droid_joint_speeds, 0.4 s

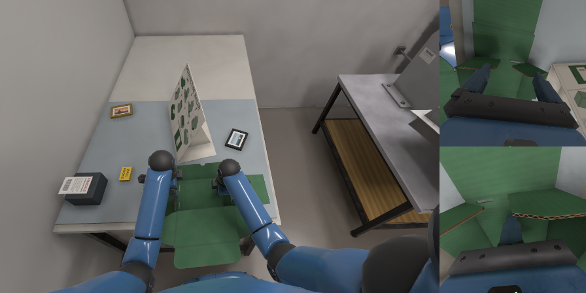R joints -19 7 86 5 -86 -70, 479 -58 25, 9 13 -99, -100 2 -9, 0. L joints -13 8 100 -2 -99 -79, 501 124 105, 16 0 -99, 99 -3 16, 91. Torso joints 833. Base. Camera 98 -10 870, 59 -7 -80, -12 -99 0

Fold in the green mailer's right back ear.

[0.02, -0.04, 0.57, -0.04, -0.49, 0.53, 0.57, 0.03, 0.14, -0.23, 0.07, -0.26, -0.01, 0.66, 0.001, 0.000, 0.000, 0.000]
